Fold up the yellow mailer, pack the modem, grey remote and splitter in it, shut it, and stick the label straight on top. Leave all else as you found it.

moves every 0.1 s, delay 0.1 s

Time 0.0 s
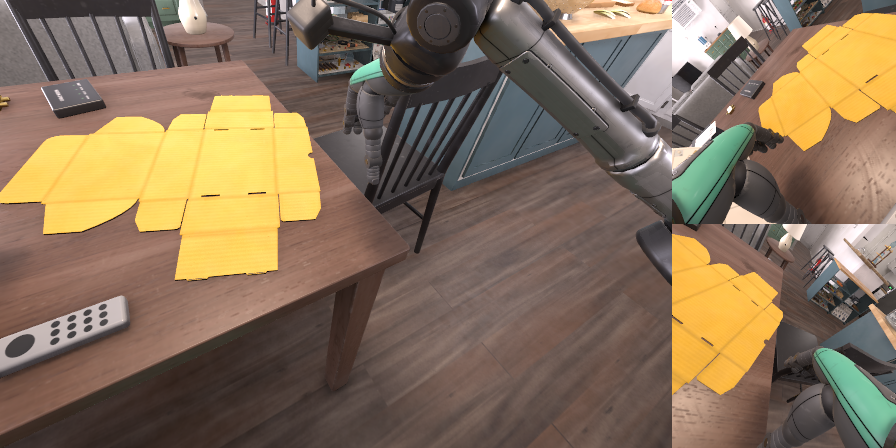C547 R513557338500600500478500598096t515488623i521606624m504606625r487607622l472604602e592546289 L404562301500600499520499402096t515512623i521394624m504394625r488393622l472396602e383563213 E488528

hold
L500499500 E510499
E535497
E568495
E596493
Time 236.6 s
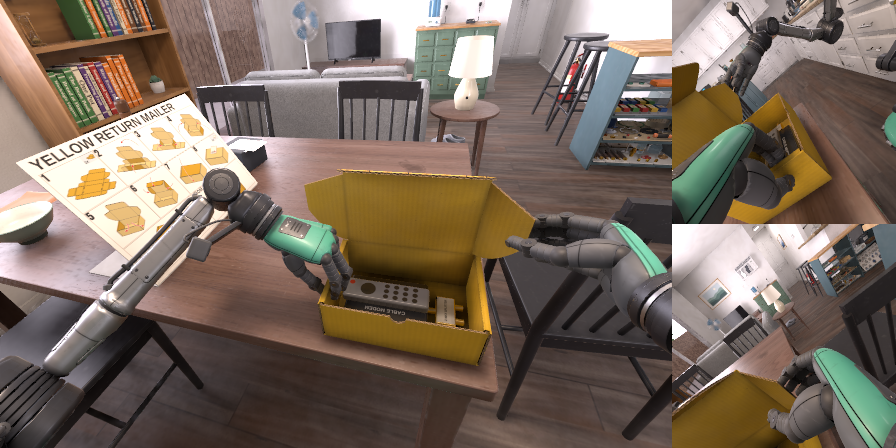C537 R556566322432528568572505569035t515522624i521572625m504573624r487574622l472571610e594596203 L490594328524597493407525528003t514461623i520443625m505443625r490457556l478459551e409580280 E518522

R516502482501495500500m500501501r500500499
R510501490500497500500r500499500
R503501498r500499500
hold
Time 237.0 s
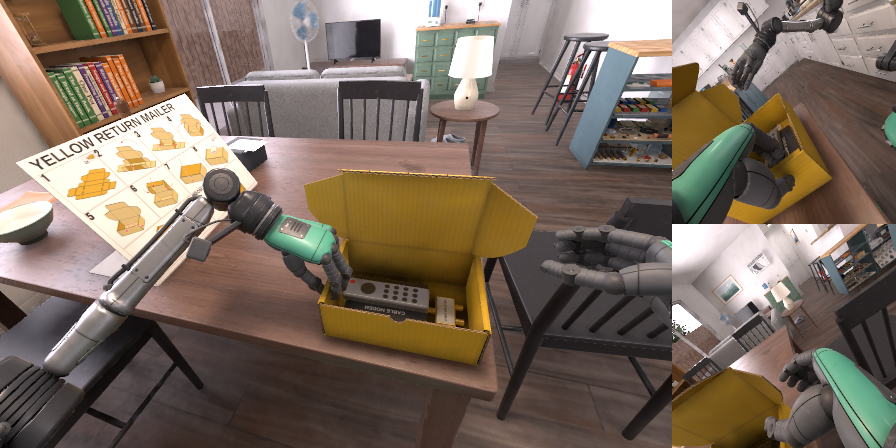C537 R562566315427526563566504575048t515515624i521578625m504579625r487579621l472581610e601590192 L490594328524597493407525528003t514461623i520443625m505443625r490457556l478459551e409580281 E518522

hold
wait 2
R501502503
R501502504
R501502504
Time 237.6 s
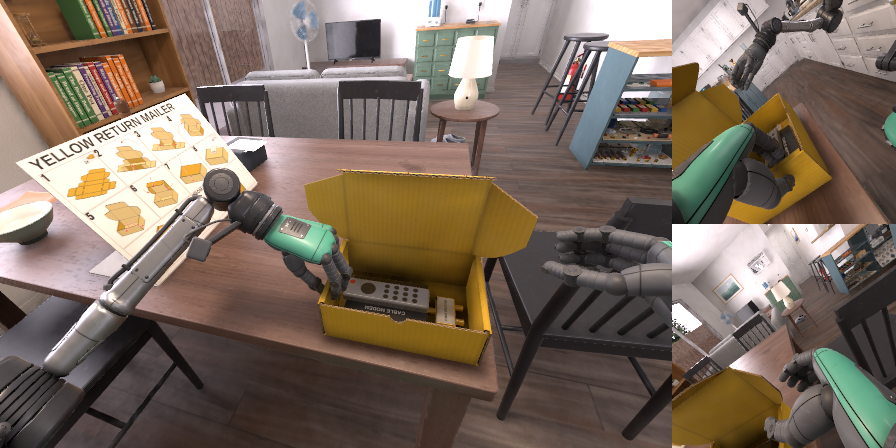C537 R562566315427526563566504575048t515515624i521578625m504579625r487579622l472581610e602589191 L490594328524597493407525528003t514461623i520443625m505443625r490457556l478459551e410580281 E518522

hold
hold
R509503514502495499500
R518505526504489498500
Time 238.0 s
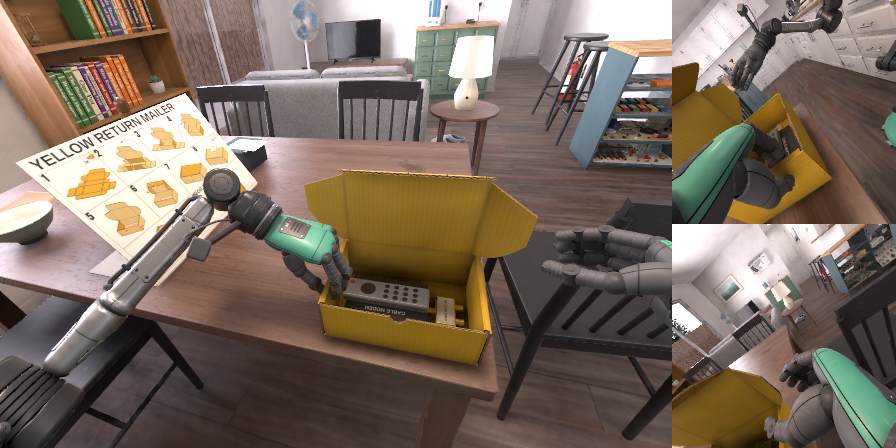C537 R563567315427526563566504575048t515515624i521578625m504579625r487579622l472581610e602589192 L490594328524597493407525528003t514461623i520443625m505443625r490457556l478459551e410580281 E518522

R524506531504487498500
R525505531504489499500e524470522
R517503531504492499500e505494527
R504502531503494499500
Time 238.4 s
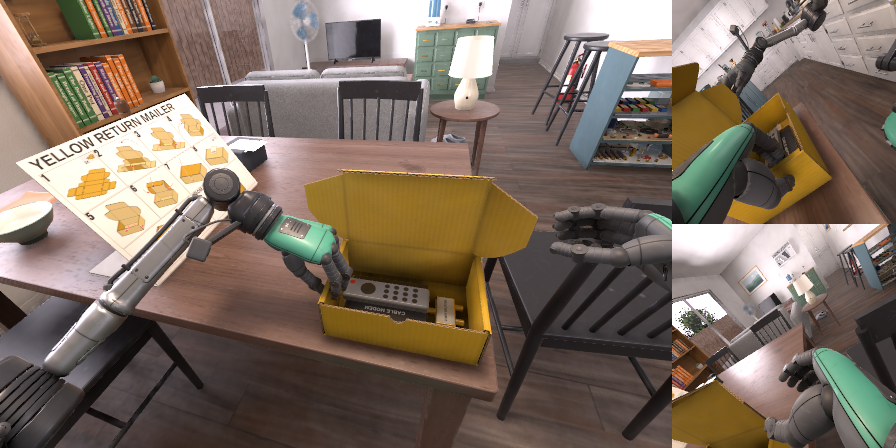C537 R571569328417524550551496586048t515515624i521578625m504579625r487579622l472581610e613577200 L490594328524597493407525528003t514461623i520443625m505443625r490457556l478459551e409580280 E518522

R488502528
R478502521500501500500
R476503504502507500500
R480503488504512500500
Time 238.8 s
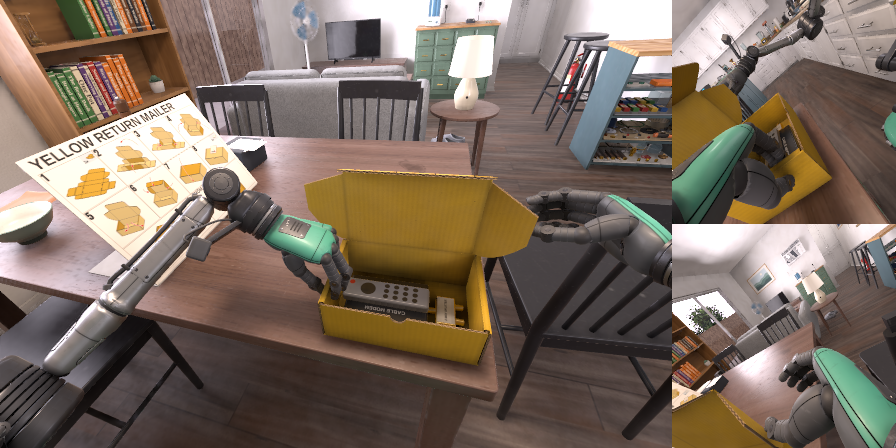C537 R565569337416524549549494587048t515515624i521578625m504579625r487579622l472581610e609581212 L490594328524597493407525528003t514461623i520443625m505443625r490457556l478459551e410580280 E518522

R484502484504509500500
R485501490502501500500e492509491
R483502498501491499500t500498500e514484502
R482502503500484498500
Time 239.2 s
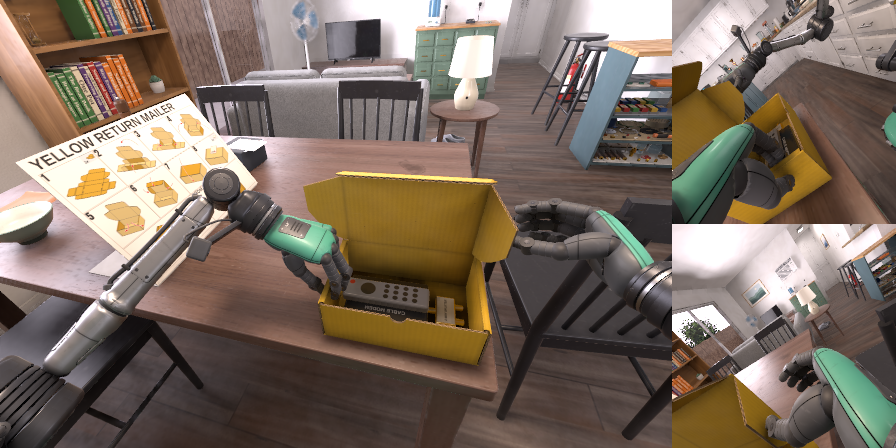C537 R557569331420521556555490583045t515518624i521578625m504579625r487579622l472581610e602589206 L490594328524597493407525528003t514461623i520443625m505443625r490457556l478459551e410580281 E518522

R486502507498482498500t500496500
R489502510497483498500t500496501
R490501511497483499500t500496501
R487500511497482499500t500501500i500497500m500497500r500497500l500499500
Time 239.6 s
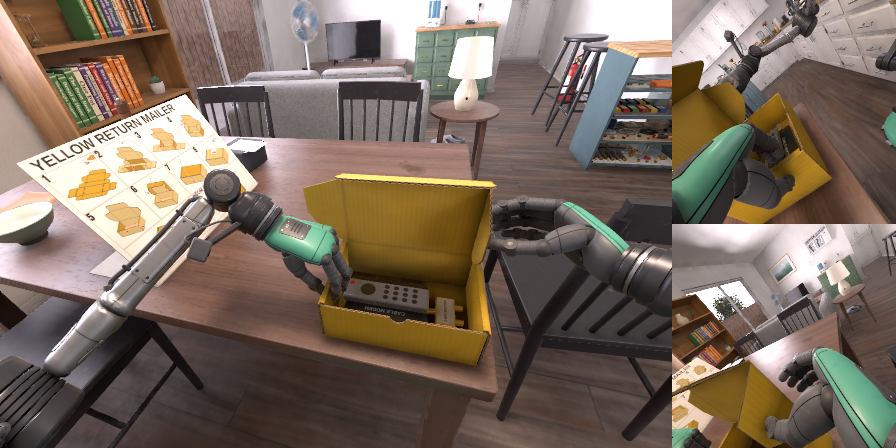C537 R551570333409525533531490594048t515515624i521578625m504579625r487579622l472581610e612576214 L490594328524597493407525528003t514461623i520443625m505443625r490457556l478459551e410580281 E518522

R486499511498481499500t500504500i500498500m500499500l500497500
R487499511499481499500t501514498i500494499m500497499
R488500511499482499500t502523495i500489498m500494498
R489501511499484499500t503528492i500486497m500492498r500495500l500495500
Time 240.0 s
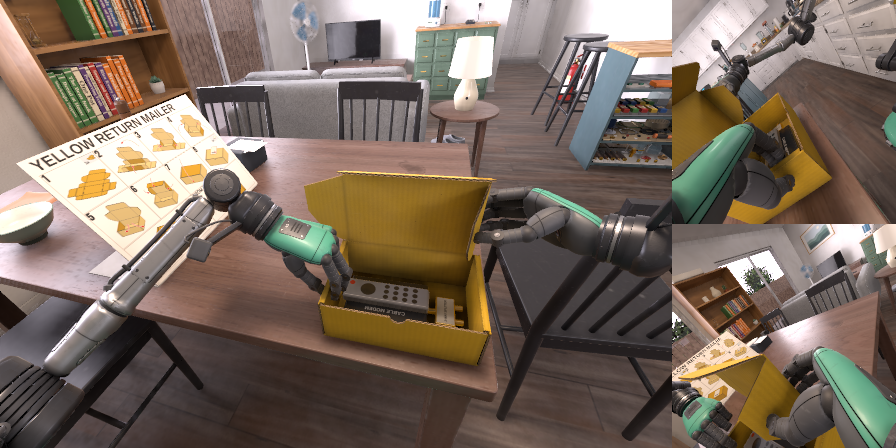C537 R545569336404527505503492600039t515521624i521575625m504576625r487576622l472578610e606579227 L490594328524597493407525528003t514461623i520443625m505443625r490457556l478459551e410580281 E518522

R491501508500491499500t502515497i500490499m500496500
R493501505t501508499i500490499m500496501r500492500l500493500
R495501503500502500500t500505499i500490498m500495500r500493500l500493500
R495501503500503500500t500508498i499490498m500494499r500494500l500494500
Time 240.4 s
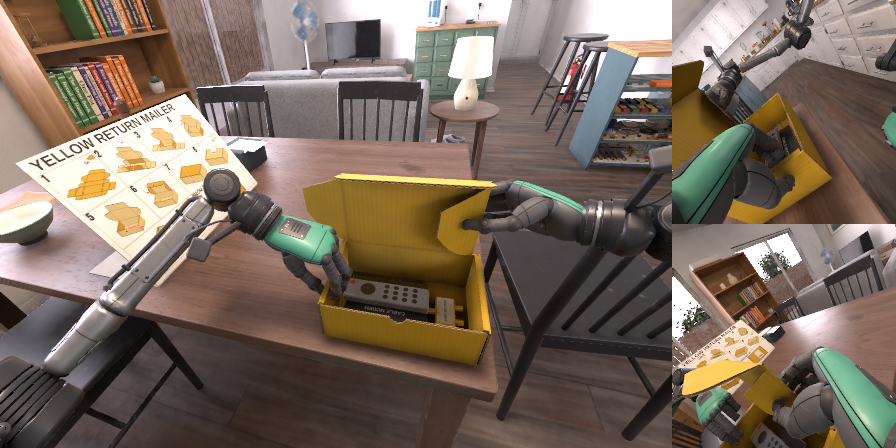C537 R542569338404528494492492599016t516536621i521566624m504570624r487571622l472573610e601578236 L490594328524597493407525528003t514461623i520443625m505443625r490457556l478459551e409580280 E518522

R495502503500503500500t501511497i499491498m500494499r500495500l500495500
R495502503499503500500t502512496m500495499r500496500l500496500e504498497
R495502503499506500500t502511496i500493498m500496499r500497500l500496500
R496503503500509500500t502513495i500492498m500496499r500497500
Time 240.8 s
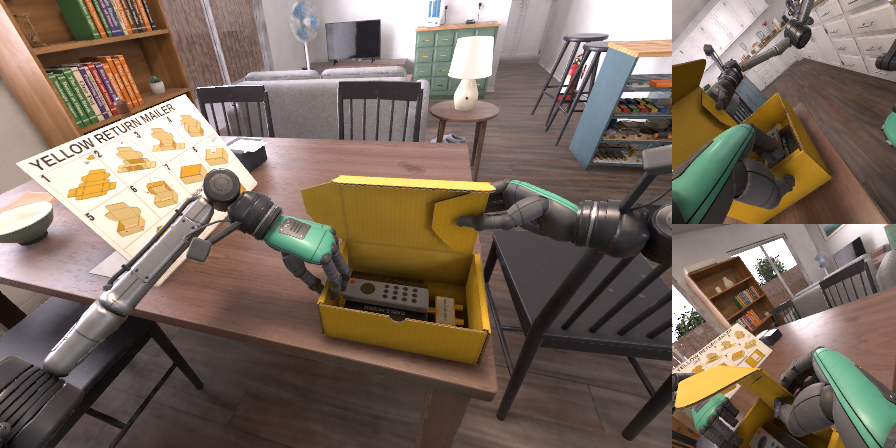C537 R541568339404527499497492600005t515540621i520559622m504562623r487563622l472565610e602578235 L490594329524597493407525528003t514461623i520443625m505443625r490457556l478459551e409580281 E518522

R495503503500510501500i500491498l500498500
R495503503500510501500t502513495i500490497m500497500r500498500l500498500
Ri500489496m500496499r500498500
R496503501500502500500t502513495i500488496m501495499r500498500l501498500
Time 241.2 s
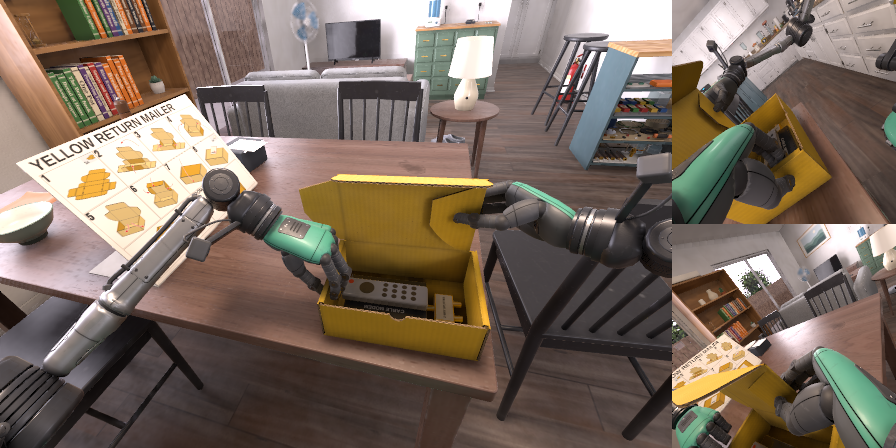C537 R540568340404526513511492599002t515542620i521559623m504560623r487560622l472562610e605578231 L489594329524597493407525528003t514461623i520443625m505444625r490457556l478459551e409580281 E518522

Rr500497500
Rr500495498
R496502501499500500500t501512496i499490497l500499500
Rt501509498i499492498
Rt500507499i500495499m500497499r501497499
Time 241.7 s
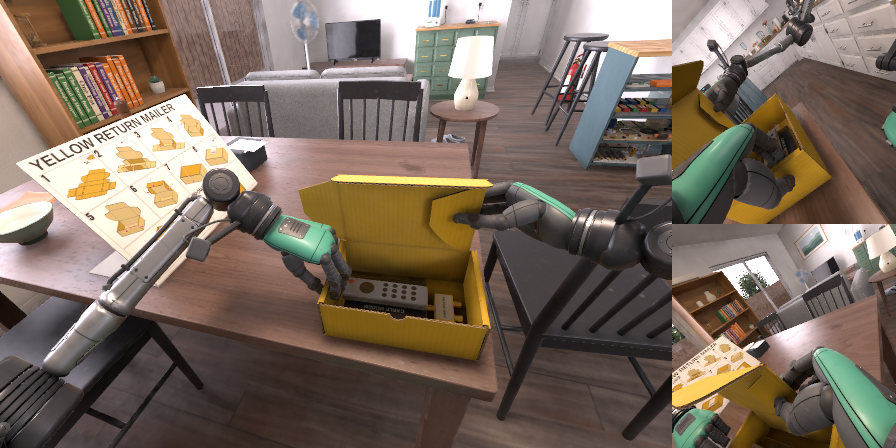C537 R540568340404526514512492599002t515541621i521558623m505559624r487559622l473560610e605578230 L489594329524597493407525528003t515461623i520443625m505444625r490457556l478459551e409580280 E518522

R496503501t500504499i500497499m500498499r501498499
R496503502500497499500t500502499i500499500m500499500r500499500
R497503503502494499500t500500499i500501500m500501500r499501500l500501500
R498502503502492499500t500500499i500501500m500502500r499502500l500502500
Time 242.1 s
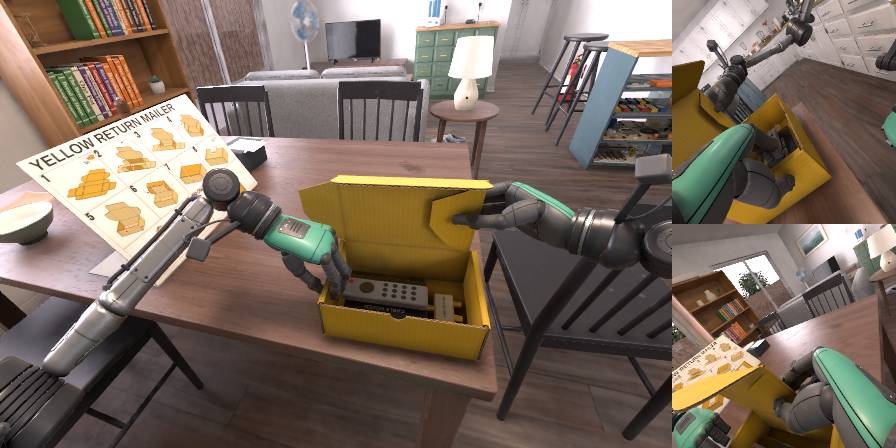C537 R540569340404527512510491599004t515539622i521558624m505559623r488558622l473560610e605578231 L489594329524597493407525528003t514461623i520443625m505444625r490457556l478459551e409580281 E518522

R499502503502492499500t501499499i500502499m500503500r500503500l500503500
R500502503502493498500i500502499m500503500r500503500l500503500
R503502502502494499500t501499500r500503500l500503500
R516502494502500500500t500490501i500509501m500508501r500510500l501509500
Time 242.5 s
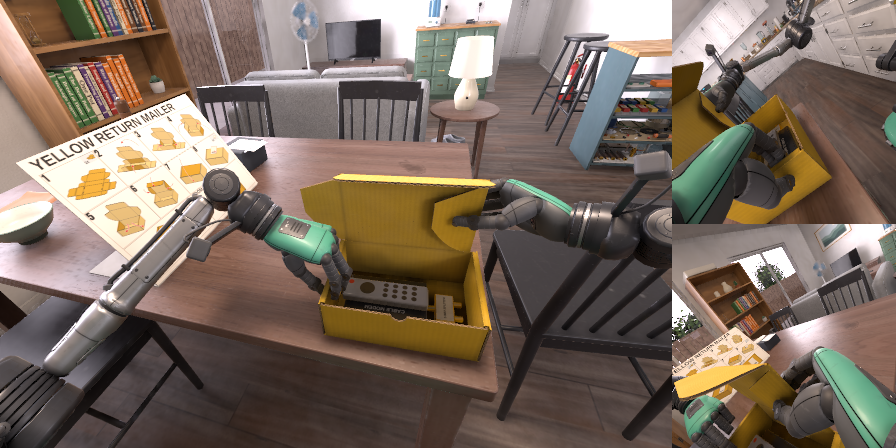C537 R540569341404529502498488599010t515537622i521562624m505562624r487561622l472562610e601579235 L490594328524597493407525528003t514461623i520443625m505443625r490457556l478459551e410580280 E518522

R531502487501506501500t500480502i500517501m500514501r501514500l500512500
R540502486500511501500t500476501i500519501m500514501l500513500
R541502488500511501500t500494502i500506501m500502501r500502500l500504499e517497469
R533502487500500500500t500499500i500500501m499501500r500502500l500504499e511495483
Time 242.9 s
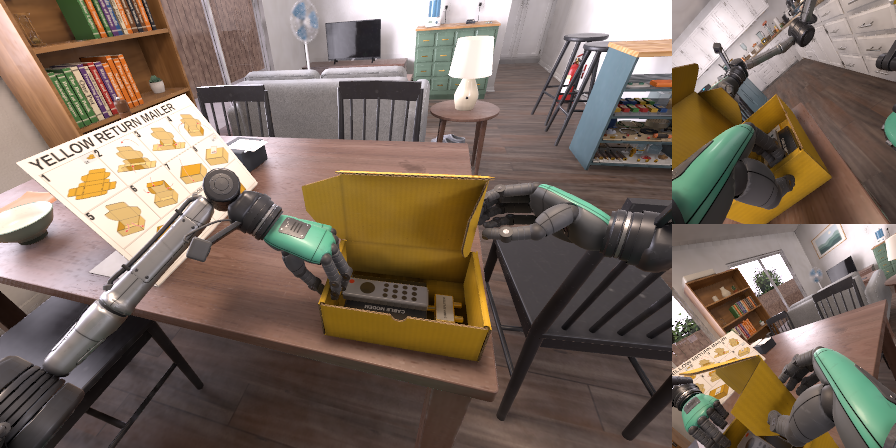C537 R551569336404528509505486599043t515518624i521579625m505575625r488574622l473575610e605579227 L490594329524597493407525528003t514461623i520443625m505443625r490457556l478459551e410580280 E518522

R524501484500488499500t500503500i500495500r500502500
R517500484502484496500m500502500l500503500
R511500486505485493500t500502500i500497499m500498500r500498500l500498500
R505500489507487490500t500503500m500499500
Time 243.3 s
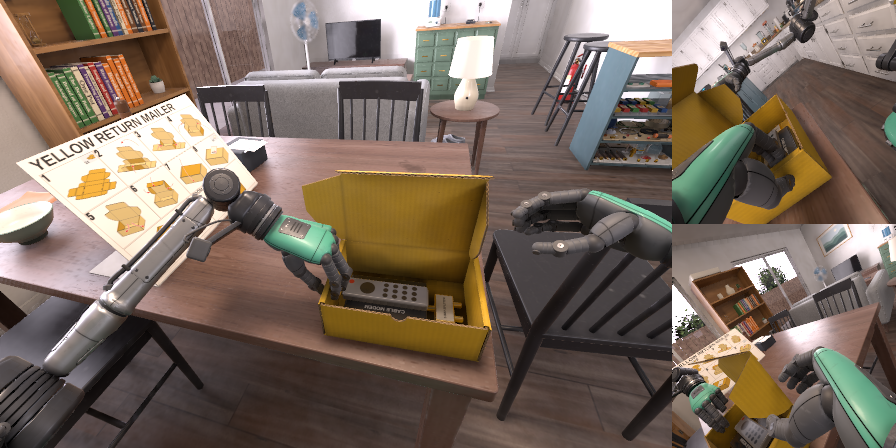C537 R562569329405530500495484599043t515518624i521577625m504576625r487576622l473579609e609577223 L490594328524597493407525528003t515461623i520443625m505443625r490457556l478459551e410580280 E518522

R500501491509489489500t501512499i500494500m500497500
R498501492510490489500t500501500i500500501m500500501
R497502492510491488500t501510498i500495499m500496499
R497502492510491488500t499495501i500501500m500499500
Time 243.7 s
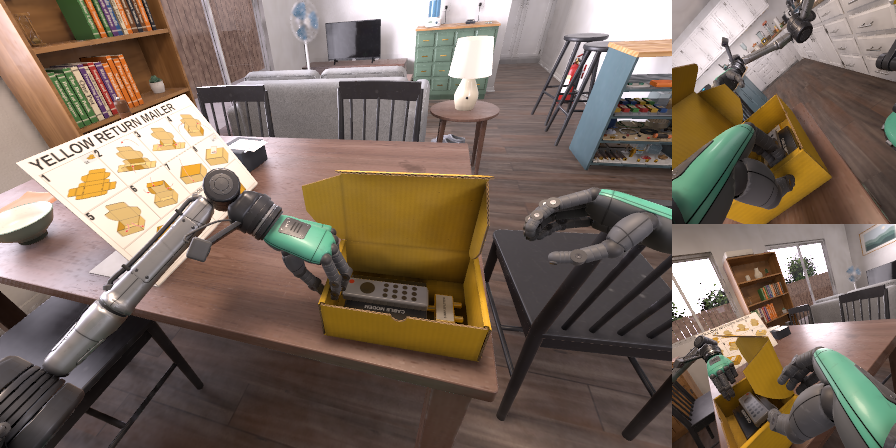C537 R563570323412546490475473593033t516525624i521573625m504573625r487574622l473576609e609576226 L490594328524597493407525528003t515461623i520443625m505443625r490457556l478459551e410580280 E518522

R497502493511491489500m500501500
R497502493511492489500i500502501m500502501
R497502493511492489500m500501500
R497502493511492489500t500499500
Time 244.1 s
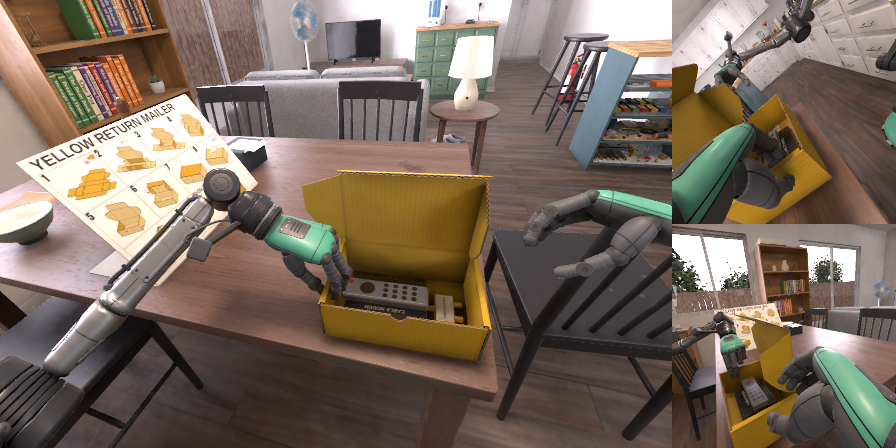C537 R562571319423562488458464584037t515521624i521574625m504573625r487574622l473576609e610574226 L490594328524597493407525528003t515461623i520443625m505443625r490457556l478459551e410580280 E518522

R497503493511492489500
R497503493511492488500
R497503494511492488500
R498504494511492489500
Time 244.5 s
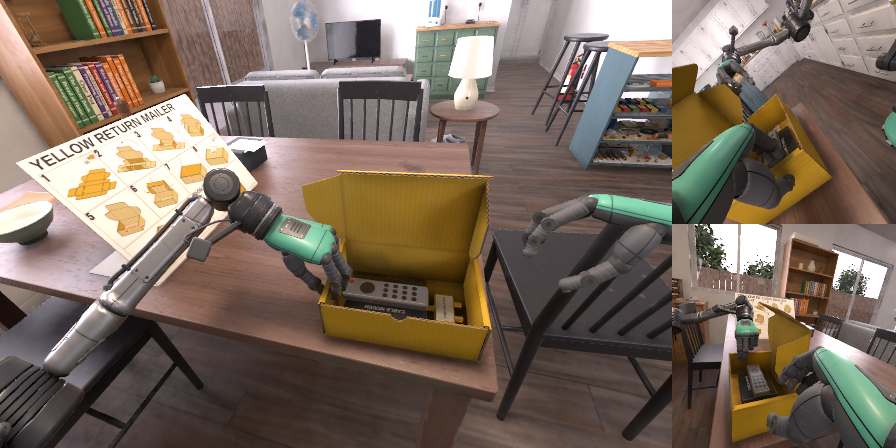C537 R561572316436576492442459571038t515520625i521574626m504573625r487574622l473576609e610573226 L490594328524597493407525528003t515461623i520443625m505443625r490457556l478459551e410580280 E518522

R498504493511492489500e504495496
R498504493511492489500e505495496
R497504494511492489500
R497505494511492489500
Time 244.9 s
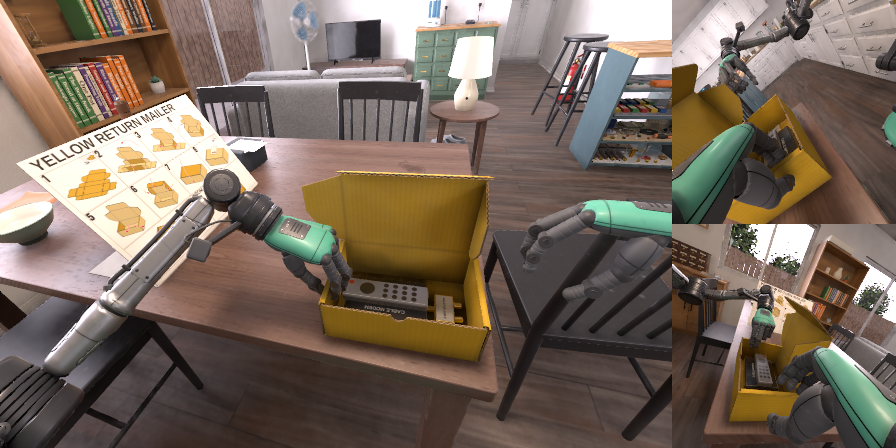C537 R561574313449586498429459558038t515520624i521574626m504573625r487574622l473576609e612572224 L490594329524597493407525528003t515461623i520443625m505443625r490457556l478459551e410580280 E518522

R497505495511492489500
R497506495511492489500
R496506495511492488500
R495506496511492488500
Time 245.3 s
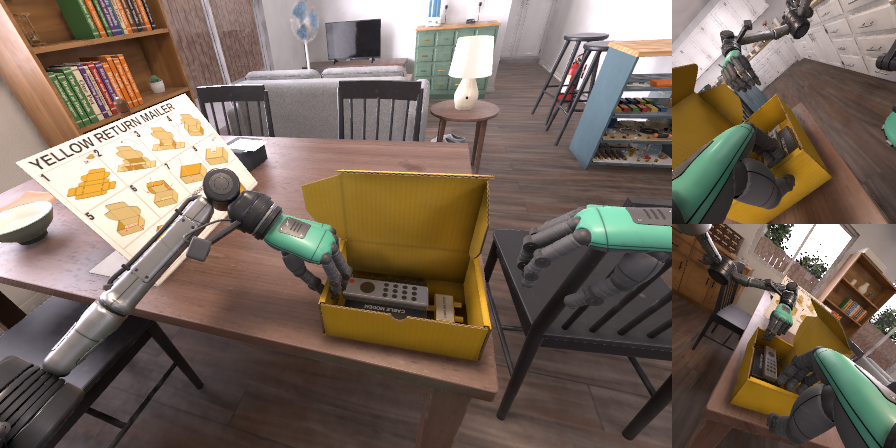C537 R559576310465593510415464539038t515520624i521574626m504573625r487574622l473576609e613571223 L490594328524597493407525528003t515461623i520443625m505443625r490457556l478459551e410580280 E518522

R492507497511492489500
R483510501509494492500
R473512506506495494500
R467516510
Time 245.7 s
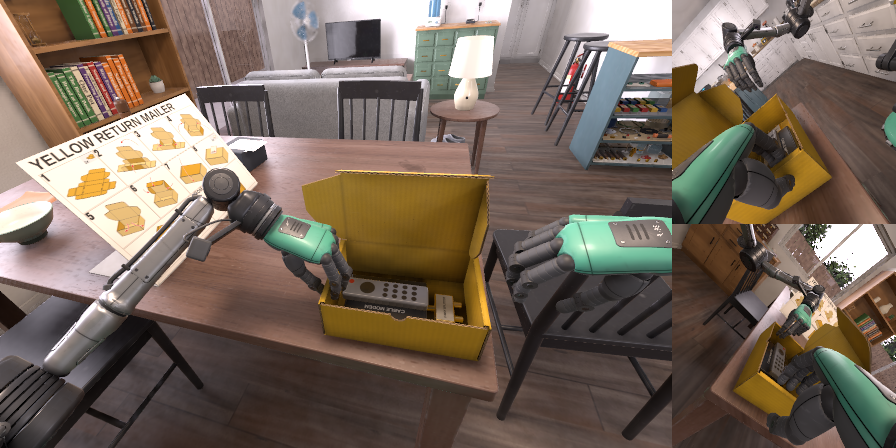C537 R555579308479595523407473525038t515520624i521574626m504573625r487574622l473576609e613571222 L490594328524597493407525528003t514461623i520443625m505443625r490457556l478459551e410580281 E518522

R467517512501499499500
R480512509
hold
R500501501
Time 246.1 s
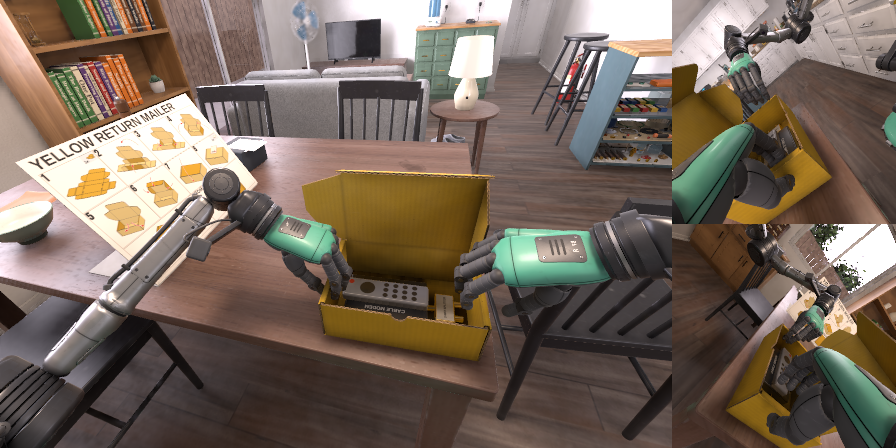C537 R543584312481595525405476521038t515520624i521574626m504573625r487574622l473576609e608575228 L490594328524597493407525528003t515461623i520443625m505443625r490457556l478459551e410580280 E518522

hold
R501502501
R502509503500501501500
R502515503t500503500i500496500m500498500r500497500l500496500
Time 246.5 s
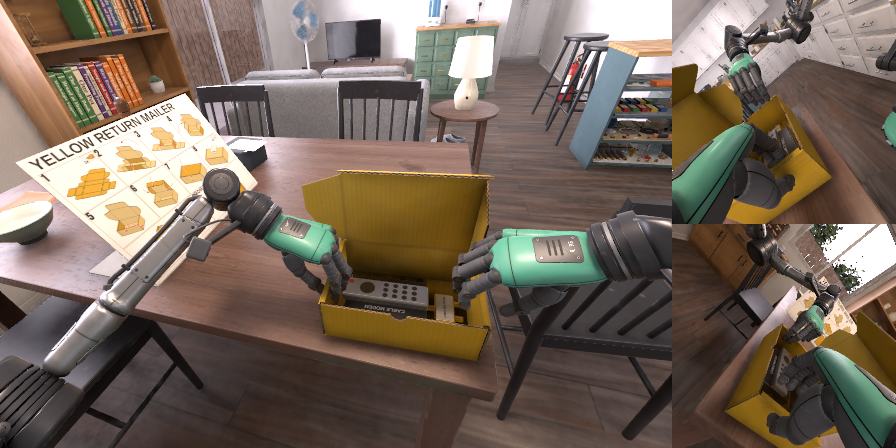C537 R543585312481595525405476521038t515520624i521574626m504573625r487574622l473576609e608575228 L490594328524597493407525528003t515461623i520443625m505443625r490457556l478459551e410580280 E518522

R501518503t500505500i500494500m500495500r500495500l500494500
R500517502500501500500t500505500i500494500r500495500
R500511502t500505500i500494500m500495500r500495500l500495500
Rt500505500i500494500m500495500r500495500l500495500
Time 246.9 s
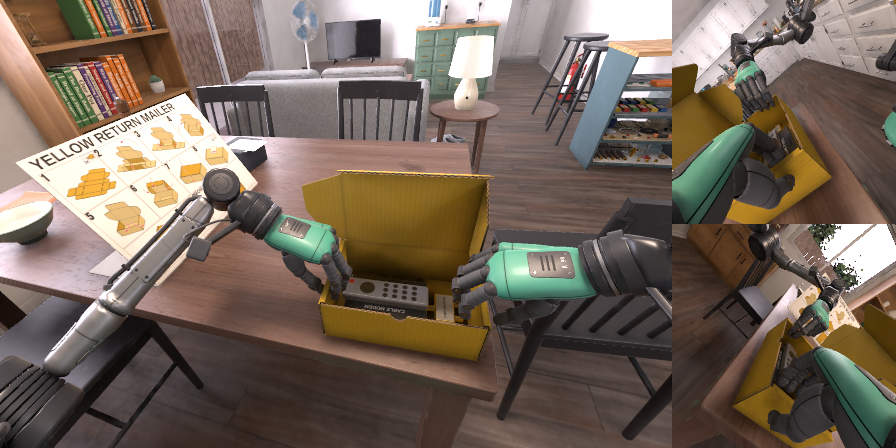C537 R543591312481595526406475522029t515524624i521568626m504569625r487569622l472571609e608577225 L490594328524597493407525528003t515461623i520443625m505443625r490457556l478459551e410580280 E518522

Rt500505500i500494500m500495500r500495500l500495500
R501501501t500505500i500494500m500495500r500495500l500495500
Rt500504500i500494500m500495500r500495500l500495500
Rt500505500i500493500m500495500r500495500l500495500
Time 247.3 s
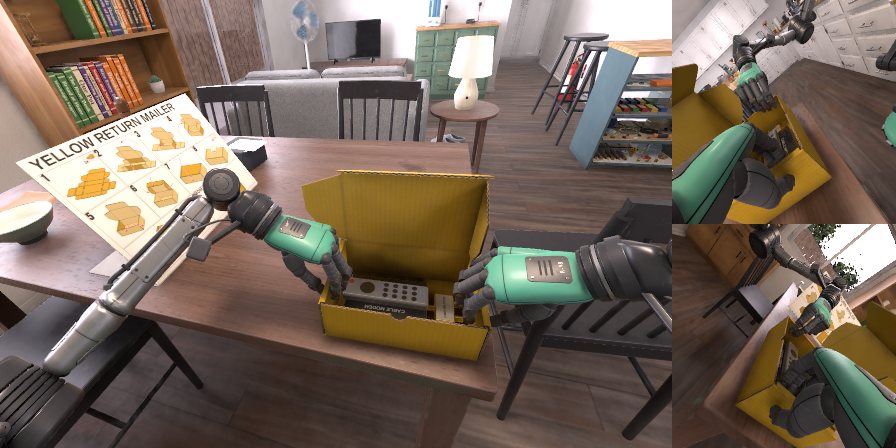C537 R543592312481595526406475523017t515530625i521561626m504563625r487563622l472565609e608577225 L490594328524597493407525528003t515461623i520443625m505443625r490457556l478459551e410580280 E518522

Rt500505500i500493499m500495500r500495500l500495500
Rt500505500i500493499m500495500r500495500l500495500 L502513500
Rt500500499i500498499m500495500r500500499l500495500
Rt500503499i500497499m500499500r500498499l500494500
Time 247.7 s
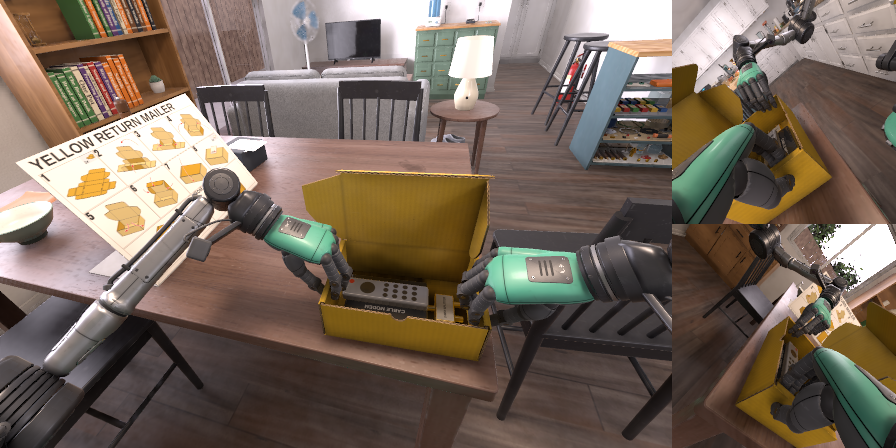C537 R543592312481595526406475523008t515534625i521555626m504558625r487558622l472558609e608577225 L490594328524597493407525528003t514461623i520443625m505443625r490457556l478459551e410580280 E518522

Rt502518494i499490496m500497498r500497499
Rt504532487i498483493m501493496r501496499
R501502502t505539479i498478489m501490494r501494498l501498500
R501506502t505538480
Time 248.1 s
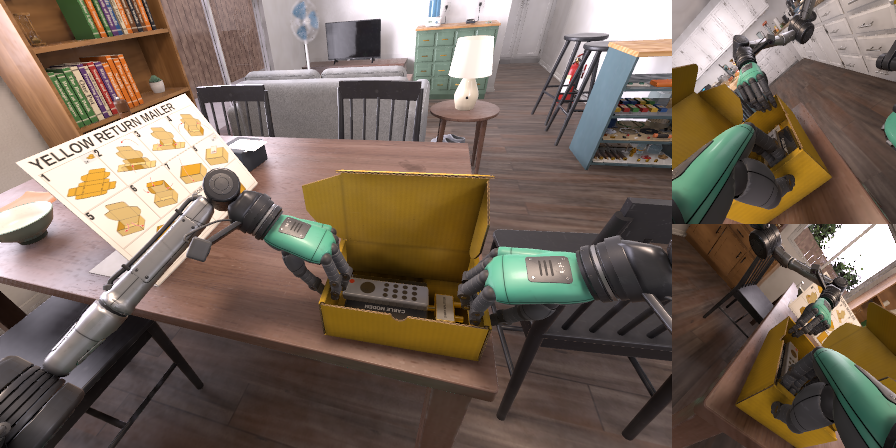C537 R543592312481595526406475523005t515535624i521555626m504556625r487558622l472554609e608577225 L490594328524597493407525528003t514461623i520443625m505443625r490457556l478459551e410580280 E518522

R500510502i499477489m500490495l501497499
R500514502
R500516502
R501516502l501497500
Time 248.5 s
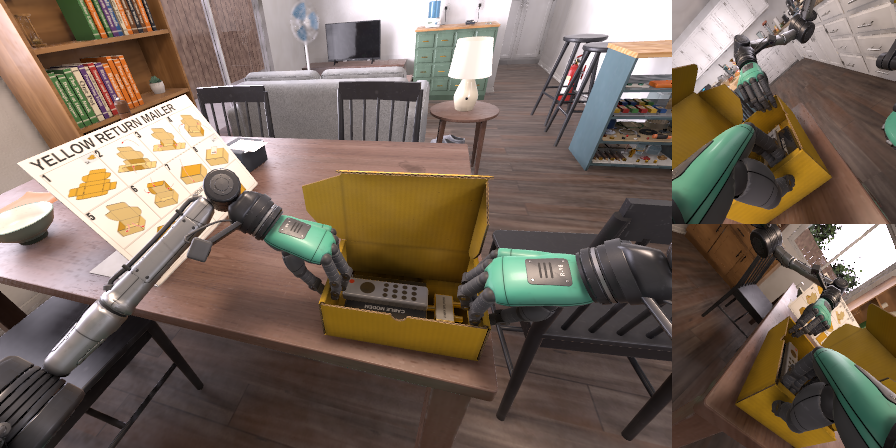C537 R543593313481594528406474522003t515537624i522554626m504556625r487558622l471554610e608578225 L490594329524597493407525528003t514461623i520443625m505443625r490457556l478459551e410580281 E518522

L502514501
hold
R500515502
hold
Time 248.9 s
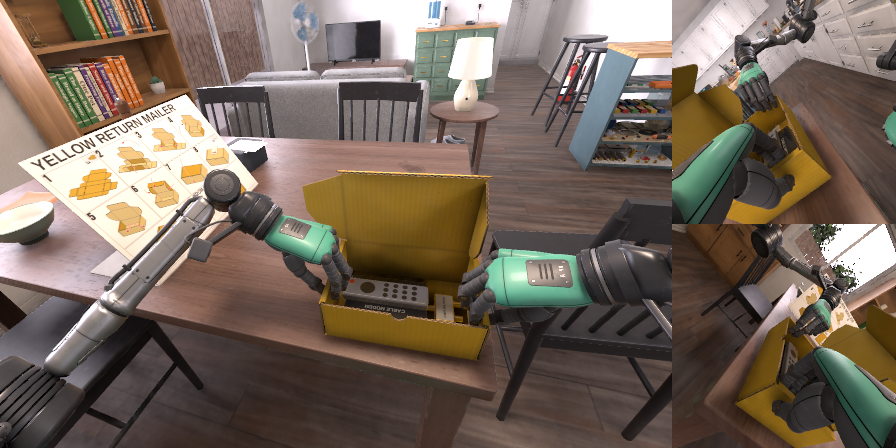C537 R543593313481594529406474521003t515537624i522555626m504556625r487558622l472554610e608578225 L490594329524597493407525528003t514461623i520443625m505443625r490457556l478459551e410580281 E518522

hold
L502504502499500501500t503482493i500511496m500510496
L502505501t500501500i500501500m500501500
L502505500i500499500m500499500
L502502500t500499500i499500500m500500499
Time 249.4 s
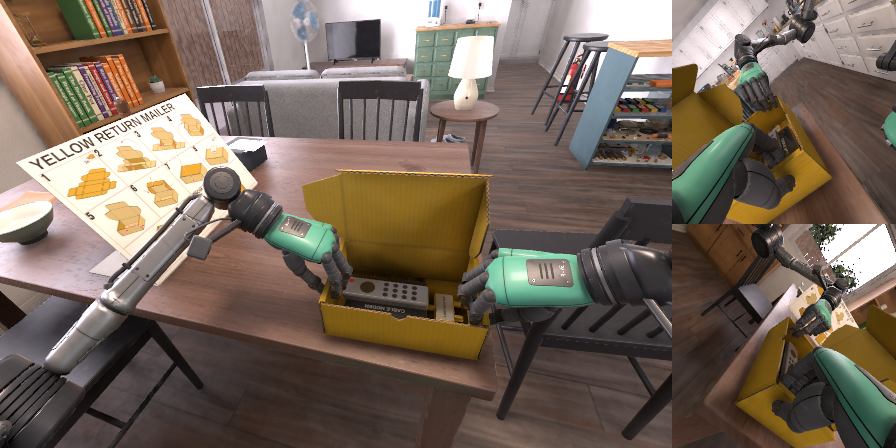C537 R543592313481594529406474521003t515537624i522555626m504556625r487558622l472554610e608578224 L490594329524597493407525528004t514462623i520442625m505443625r490457556l478459551e410580281 E518522

L501492501499498500500t500499500i500499500m500500499
L500481502500497500500i500499500m500499500
L494477504500496500500t501505499i500493500m500492500r500501502l500501502
L486479505500496500500t501513499i501487500m500486500r500501504l500501503
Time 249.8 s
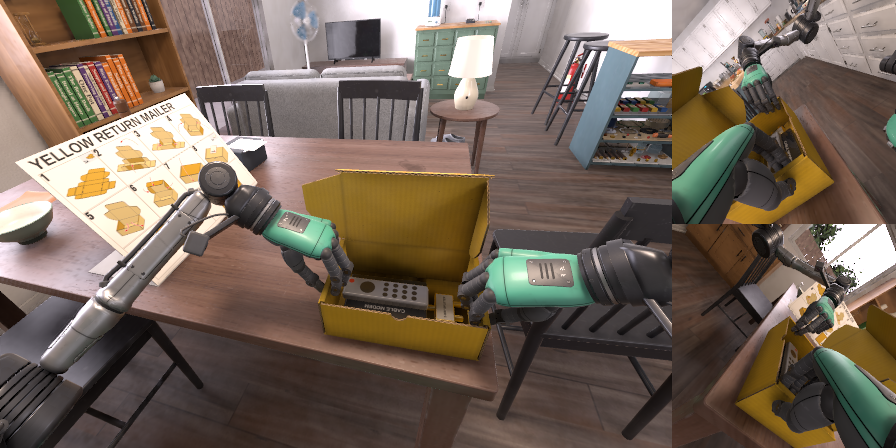C537 R543592313481594529406474521003t515537624i522555626m504556625r487558622l472554610e608578224 L490590328524597493407524526009t514465624i520441626m505442625r490457556l478459551e409579281 E518522

L475483508t501519500i502483500m501483500
L466487510t501515501i503487500m501487500r500501506l501501505
L463488511
L466489511498499500500t500498501i501503500m501502500r500500503l501501504
